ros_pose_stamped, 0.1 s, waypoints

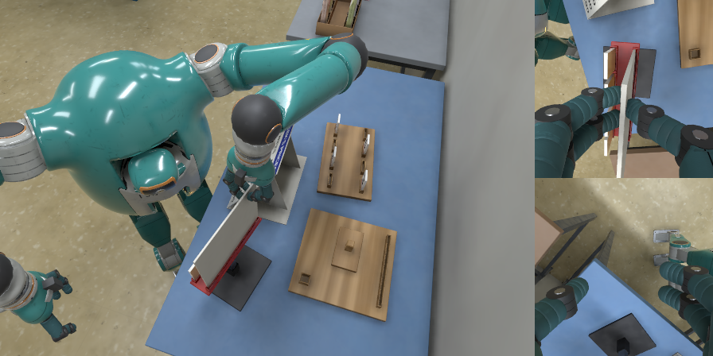R 344 -278 244, -2 1 -100, -100 4 2, 60, tips 0 -39 145, 12 38 147, -12 38 147. L 362 132 350, -10 -6 -99, 89 45 -11, 0, tips 0 8 144, 12 -6 146, -12 -6 146. Base. Camera 677 -16 959, -45 28 -85, 53 85 0
right_pose: {position: {x: 0.3442, y: -0.2784, z: 0.2443}, orientation: {x: 0.693, y: -0.721, z: -0.007, w: 0.003}}
right_gripper: {position: 0.0602}
right_thumb: {thumb_x: 0.0000, thumb_y: -0.0393, thumb_z: 0.1451}
right_index: {index_x: 0.0115, index_y: 0.0381, index_z: 0.1466}
right_middle: {middle_x: -0.0115, middle_y: 0.0379, middle_z: 0.1467}
left_pose: {position: {x: 0.3623, y: 0.1319, z: 0.3505}, orientation: {x: -0.524, y: -0.850, z: 0.052, w: 0.025}}
left_gripper: {position: 0.0000}
left_thumb: {thumb_x: 0.0000, thumb_y: 0.0082, thumb_z: 0.1442}
left_index: {index_x: 0.0115, index_y: -0.0062, index_z: 0.1459}
left_middle: {middle_x: -0.0115, middle_y: -0.0064, middle_z: 0.1456}
base: {forward: 0.0000, left: 0.0000, turn_left: 0.000}

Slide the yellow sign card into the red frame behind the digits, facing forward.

right_pose: {position: {x: 0.3448, y: -0.2784, z: 0.2446}, orientation: {x: 0.690, y: -0.724, z: -0.005, w: 0.002}}
right_gripper: {position: 0.0609}
right_thumb: {thumb_x: 0.0000, thumb_y: -0.0396, thumb_z: 0.1451}
right_index: {index_x: 0.0115, index_y: 0.0384, index_z: 0.1466}
right_middle: {middle_x: -0.0115, middle_y: 0.0383, middle_z: 0.1468}
left_pose: {position: {x: 0.3619, y: 0.1313, z: 0.3368}, orientation: {x: -0.522, y: -0.851, z: 0.051, w: 0.022}}
left_thumb: {thumb_x: 0.0000, thumb_y: -0.0194, thumb_z: 0.1261}
left_index: {index_x: 0.0115, index_y: 0.0163, index_z: 0.1334}
left_middle: {middle_x: -0.0115, middle_y: 0.0162, middle_z: 0.1332}
base: {forward: -0.0001, left: 0.0004, turn_left: 0.000}
